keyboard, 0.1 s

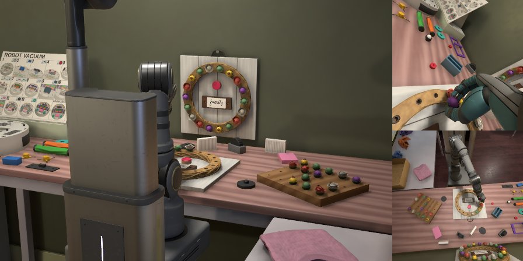R -138 499 1819, 1 100 -1, -25 1 97, 21, tips 13 21 104, 20 55 105, 6 56 105. Base. Camera 1381, 0 25 97, 100 0 0

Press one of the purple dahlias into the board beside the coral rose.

> a3 f5 w1 q1 x15
